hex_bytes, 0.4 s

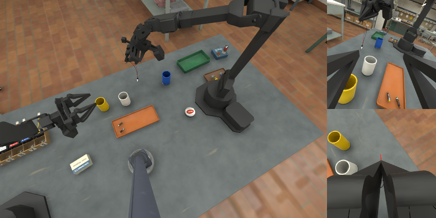R -159 477 477, -59 81 1, 4 1 100, 0. L -277 480 274, 79 13 60, 61 -25 -75, 66. Camera 648, 0 89 45, 100 0 0

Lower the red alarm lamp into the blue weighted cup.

75489736A76C873852FFF800800800800800800000
